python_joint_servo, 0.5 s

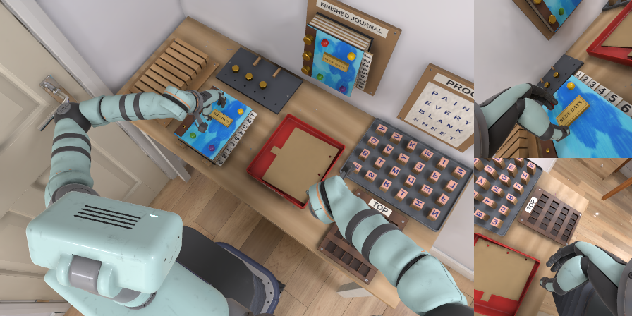R joints 133 74 -125 132 -88 59 -15, 393 -160 162, 29 64 -71, -28 -65 -71, 20, tips 13 23 104, 20 56 105, 5 56 105. L joints 50 63 -42 120 72 -93 86, 502 219 81, 0 1 -100, -100 6 0, 42, tips 13 -12 104, 20 -67 105, 5 -67 105. Torso joints 242. Base. Camera 163 -223 1029, 24 29 -92, 54 -83 -12
right.servo_j([2.328, 1.291, -2.190, 2.307, -1.533, 1.036, -0.254])
right.gripper.move(0.020)
right.move_thumb(0.013, 0.023, 0.104)
right.move_index(0.020, 0.056, 0.105)
right.move_middle(0.005, 0.056, 0.105)
left.servo_j([0.868, 1.096, -0.735, 2.093, 1.259, -1.630, 1.498])
left.gripper.move(0.042)
left.move_thumb(0.013, -0.012, 0.104)
left.move_index(0.020, -0.067, 0.105)
left.move_middle(0.005, -0.067, 0.105)
torso.move(0.242)
base.move(0.000, 0.000, 0.000)

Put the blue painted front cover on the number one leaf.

left.servo_j([0.797, 1.188, -0.673, 2.033, 1.268, -1.480, 1.330])
left.gripper.move(0.018)
left.move_thumb(0.013, -0.024, 0.104)
left.move_index(0.020, -0.053, 0.105)
left.move_middle(0.005, -0.053, 0.105)
